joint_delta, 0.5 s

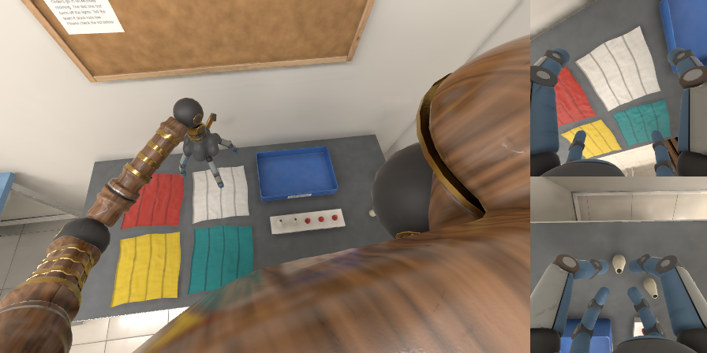R joints -37 -40 75 96 39 -85 -151, 188 -712 911, 0 1 -100, -40 92 1, 54, tips 0 -37 179, 37 -1 179, 0 37 179, -37 0 179. L joints 21 42 -78 96 43 -103 154, 585 -46 1066, 0 0 -100, 0 -100 0, 195, tips 0 110 179, 110 0 179, 0 -110 179, -110 0 179. Torso joints 637. Base. Head -28 64. Camera 89 -33 1860, 39 -20 -90, -46 -89 0

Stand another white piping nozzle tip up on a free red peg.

R498507496478491522493501t500501500i499500500m500500500r500500500 L500500500500500499500500
